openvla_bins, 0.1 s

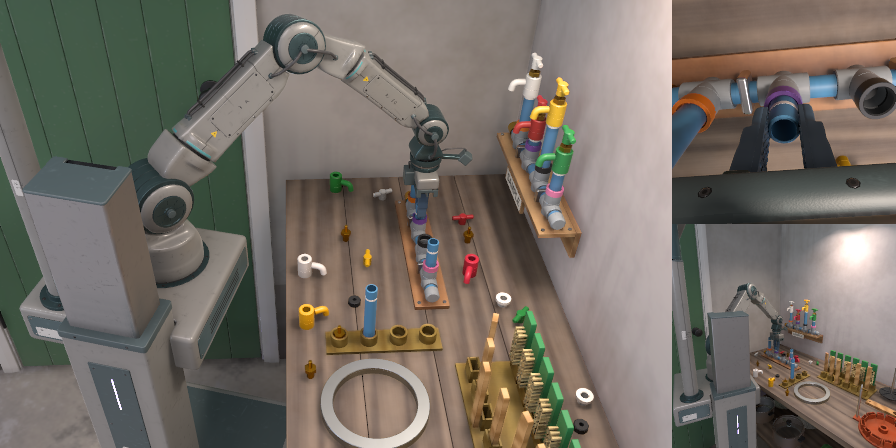R 195 -37 1656, 0 77 64, 6 64 -76, 22. Base. Camera 1898, 1 -76 -64

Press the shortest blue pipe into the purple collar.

128 126 126 128 128 128 1 128 128 128
